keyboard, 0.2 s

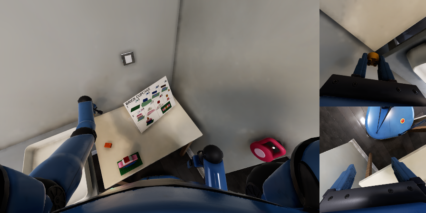R 213 737 126, 0 100 0, -100 0 -6, 94. L -536 814 504, -30 94 17, -47 0 -88, 30. Base. Camera 942, 0 82 58, 100 0 0

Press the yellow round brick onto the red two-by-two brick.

L> x30
